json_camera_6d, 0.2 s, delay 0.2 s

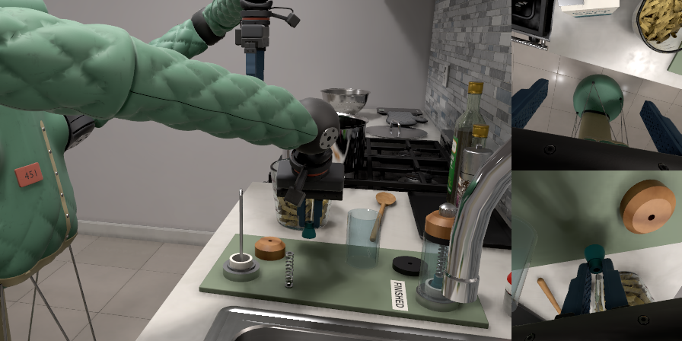R 99 89 889, 6 76 65, -99 -5 15, 15. L -1 -211 1125, -1 96 28, -16 27 -95, 110. Camera 1311, 1 -96 -28
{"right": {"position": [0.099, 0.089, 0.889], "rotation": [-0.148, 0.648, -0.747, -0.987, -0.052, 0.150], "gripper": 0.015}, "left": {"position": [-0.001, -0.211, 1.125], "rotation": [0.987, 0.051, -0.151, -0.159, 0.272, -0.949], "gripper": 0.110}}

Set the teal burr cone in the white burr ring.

{"right": {"position": [0.056, 0.028, 0.830], "rotation": [-0.148, 0.648, -0.747, -0.987, -0.054, 0.148], "gripper": 0.009}, "left": {"position": [-0.002, -0.211, 1.124], "rotation": [0.987, 0.050, -0.151, -0.159, 0.272, -0.949], "gripper": 0.110}}
